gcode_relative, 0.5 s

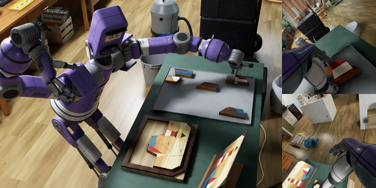R 326 -423 503, 62 53 -57, 40 -85 -35, 96, tips 15 -12 123, 21 106 124, 4 106 125, -13 107 122. L 598 538 28, 0 2 -100, 23 -97 -2, 53, tips 15 -11 124, 24 -78 126, 6 -80 125, -10 -40 66. Base. Camera 1042 -1116 1151, -44 67 -59, 85 52 -4

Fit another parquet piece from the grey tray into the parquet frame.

T2 G91 G1 X-0.1 Y-0.1 Z17.9 A0.0 B0.0 C0.0 S34.5
T2 M100 (thumb) 1.3 -25.8 -4.2
T2 M100 (index) -0.8 8.7 -2.4
T2 M100 (middle) 0.2 14.6 -3.2
T2 M100 (ring) 0.0 0.0 -4.2
